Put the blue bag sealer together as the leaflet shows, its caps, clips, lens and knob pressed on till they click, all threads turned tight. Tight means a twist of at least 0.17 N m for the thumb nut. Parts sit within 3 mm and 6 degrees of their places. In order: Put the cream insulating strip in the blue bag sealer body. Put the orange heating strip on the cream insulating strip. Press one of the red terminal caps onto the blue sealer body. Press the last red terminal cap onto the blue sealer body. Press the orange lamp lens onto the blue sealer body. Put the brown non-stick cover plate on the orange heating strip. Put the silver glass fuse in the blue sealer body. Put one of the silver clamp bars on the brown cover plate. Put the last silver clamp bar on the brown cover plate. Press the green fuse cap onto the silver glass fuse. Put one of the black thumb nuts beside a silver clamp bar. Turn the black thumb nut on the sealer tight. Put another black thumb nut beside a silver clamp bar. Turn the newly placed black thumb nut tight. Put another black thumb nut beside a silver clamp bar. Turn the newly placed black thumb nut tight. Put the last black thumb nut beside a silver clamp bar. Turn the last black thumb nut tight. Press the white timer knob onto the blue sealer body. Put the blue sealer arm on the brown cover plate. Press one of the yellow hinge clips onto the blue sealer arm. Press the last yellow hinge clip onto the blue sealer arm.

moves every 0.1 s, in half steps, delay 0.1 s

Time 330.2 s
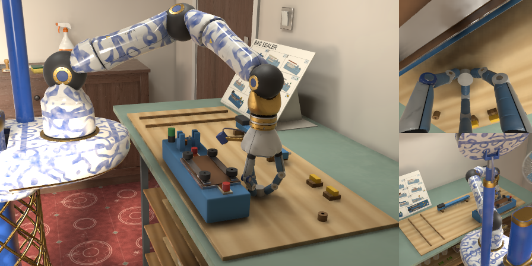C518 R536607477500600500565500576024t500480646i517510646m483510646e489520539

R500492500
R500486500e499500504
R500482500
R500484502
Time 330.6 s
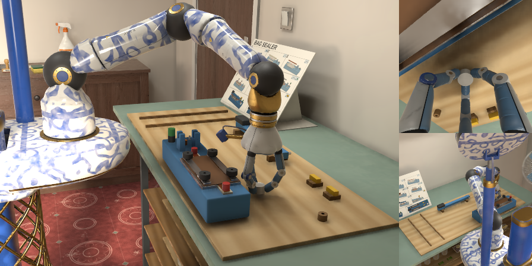C518 R536605477500600500565500576024t500480646i517510646m483510646e489519539

hold
R500496500
hold
hold
hold
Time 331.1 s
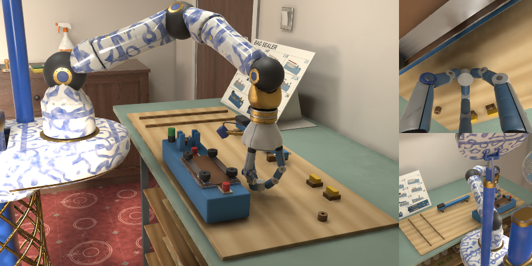C518 R536604477500600500565500576024t500480646i517510646m483510646e488519539

R500486500
R498470502
R493450507
R484438516
R472430534e471454538
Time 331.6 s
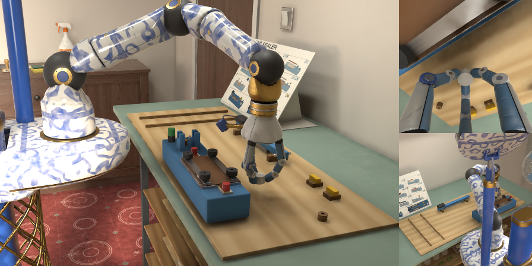C518 R535596478500600500565500576024t500480646i517510646m483510646e485513541

R459430550e461448554
R451438565e450444563
R443448572e442444565
R438460577e436448565
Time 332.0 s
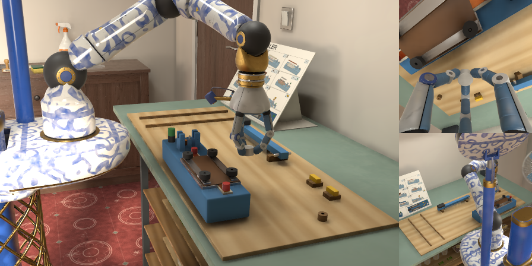C518 R527583489501600500565500576024t500480646i517510646m483510646e475501554

R434468578e432452564
R434474580e428458563
R435476582e423462559
R433484582e419468556
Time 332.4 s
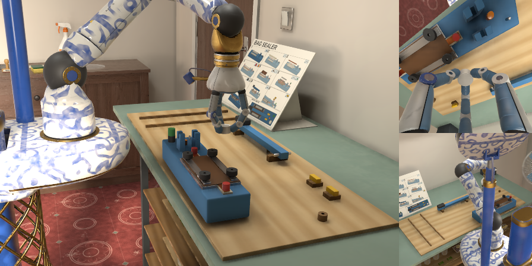C518 R514577505501600500565499576024t500480646i517510646m483510646e460492567

R433492582e419474554
R436510580e424484551
R442526575e436494547
R455544555
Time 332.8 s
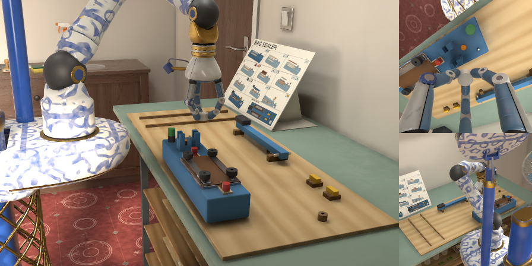C518 R500577522501600500565499576024t500480646i517510646m483510646e443488577

R470554534
R486548516
R495532505
R498516500
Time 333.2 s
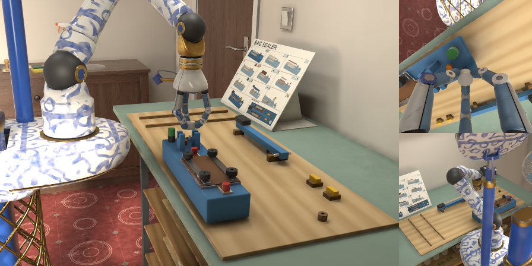C518 R495586528500600500565500576024t500480646i517510646m483510646e442489580

hold
hold
hold
hold
R500508502502502502500
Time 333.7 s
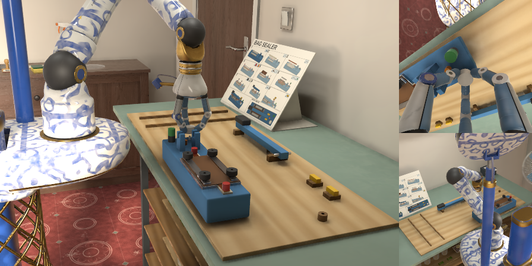C518 R495588528500600500565500576024t500480646i517510646m483510646e443489580

R501516504
R502518502502500502500
R500514500e510508503
hold
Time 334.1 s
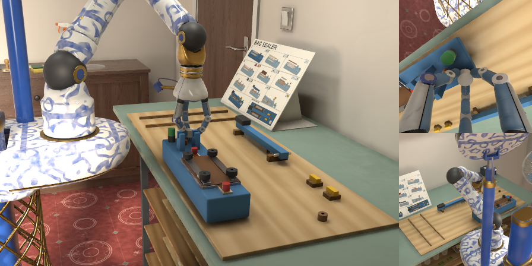C518 R495591529499600502566500575024t500480646i517510646m483510646e445490579

hold
hold
R500500500
hold
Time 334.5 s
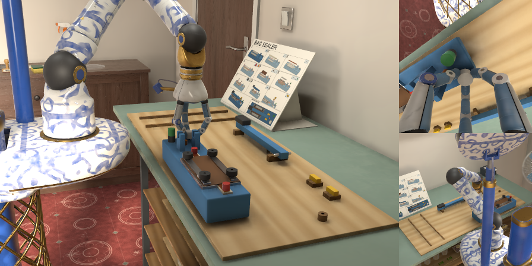C518 R495591529499600502566500575024t500480646i517509646m483510646e446490580

hold
R500504500t500513494i482491490m517491491
R500510500t500522489i472485481m527485482
R500512500t500526485i467482475m532482476
R500512500m533482475
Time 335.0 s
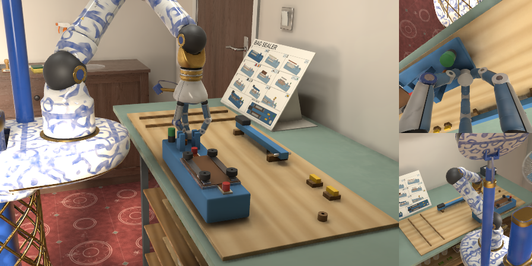C518 R495593529499600502566500575022t500481645i516509645m483510645e447491580

R500512500
R500514502
R500516502
R500518502
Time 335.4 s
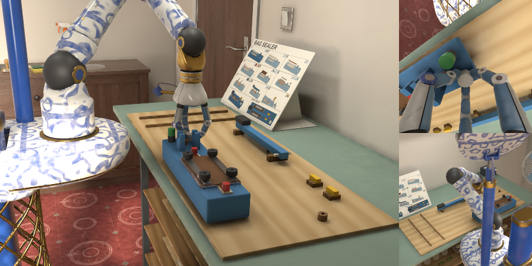C518 R495594528499600502566499575021t500482645i516508644m483510645e447491579

R500518502
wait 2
R500512502
R500506502
R500500502
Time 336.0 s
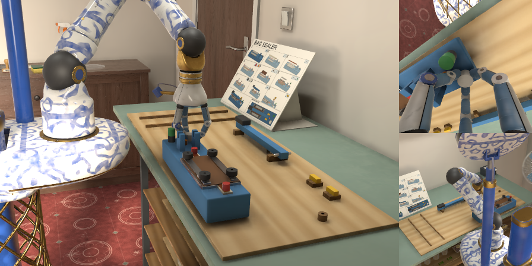C518 R495594528499600501566499575021t500482645i516508645m483510645e447491579

R500496502
R500496502
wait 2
R500500502t500513493i483491490m518490490
R500502502t500501500i499500500m501500500
Rt500499500i501500500m499500500
Rt500499500i501501500m499501500
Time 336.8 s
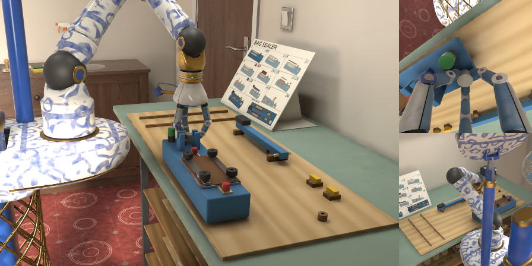C518 R495594529499600502566499575025t500479646i518509645m481510646e447490579

Rt500499500i501501500m499501500
Rt500498500i502501500m499502500
Ri502501500m498502500
Rt500498499
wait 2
Rt500501500
Rm499502501
R502502498
hold
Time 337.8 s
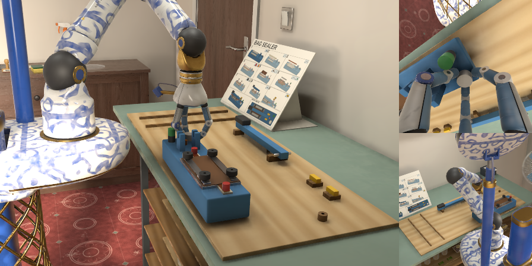C518 R495594529499600502566500575029t500478645i520510645m480512645e447491579

hold
hold
R500484500t500493501i506505501m491505502e493500505
R502462500t500492501i509506501m489506502e483494506
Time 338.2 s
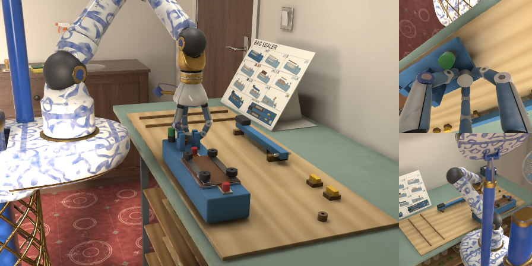C518 R495593528499600502566500575032t500477645i521511645m479513645e446491579

R505434503t500492501i507505501m493504501e470486504
R511418509500504500500t500496501m498501500e466486503
R540434527500512500500t500498501e489504512
R569462545498520500500e521526521
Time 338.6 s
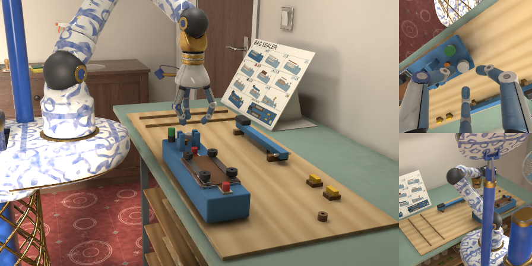C518 R499578531500600502568499573047t500469646i527515646m472517646e441489581

R591500558498526502500e546546528
R600524565500528500500e558558528
R602536567500528498500e562566524
R602538569500528498500e561566518
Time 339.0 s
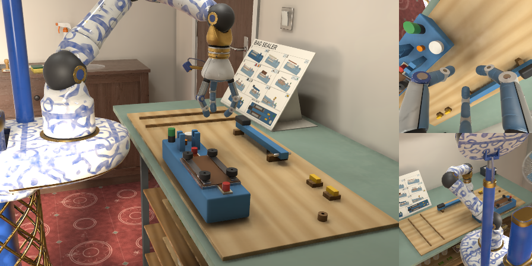C518 R518581544499600500581501559047t500469647i527515646m472517646e452501587

R602540569502530498500e560568512
R602542567501530496500e559568506
R593542560501526496500e554564498
R580540553501522496500e548558493
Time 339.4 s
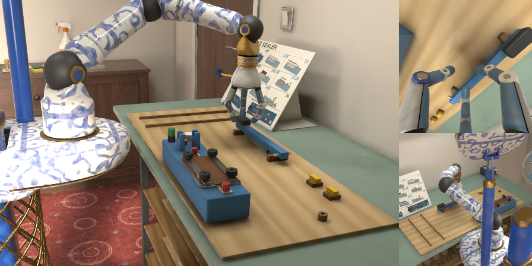C518 R539589557499600499591501541047t500469647i527515646m472517646e465515588

R558534538502518498500
R538526525502512498500
R518516512
hold
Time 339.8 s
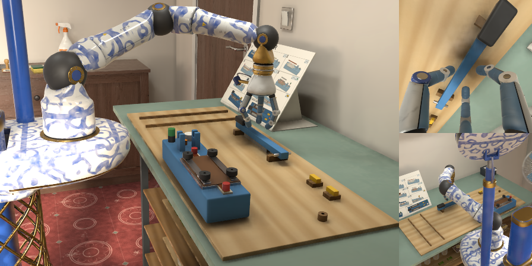C518 R548595563499600500594501533047t500469647i527515646m472517646e470522586

hold
hold
hold
R500510500
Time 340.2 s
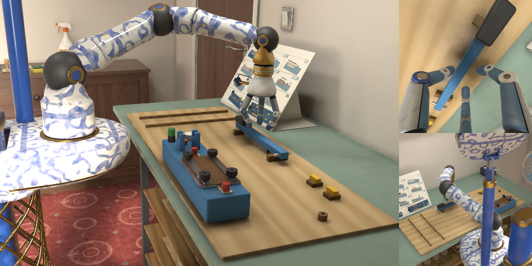C518 R548595563500600500594500533047t500469647i527515646m472517646e470522587

R502522500
R502532500
R502532500
R500526500
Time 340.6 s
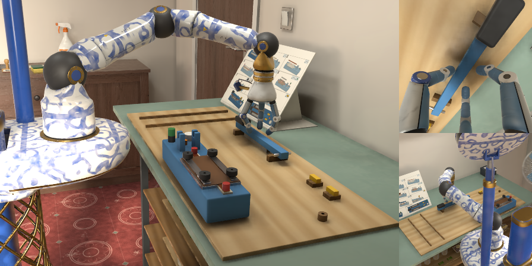C518 R548601563500600500594500533047t500469647i527515646m472517646e471524587

R500518500
R498510500
hold
hold
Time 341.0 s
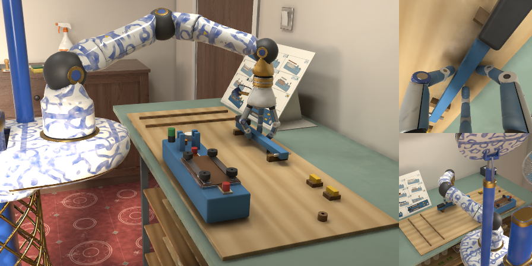C518 R548603563500600500594500533047t500469647i527515646m472517646e471525587

Rt500503500i498499500m502499500
Rt500505500i496498500m504497500
Rt500505500
Rt500505500i496498500m503497500
Rt500500499i496498500m504498500
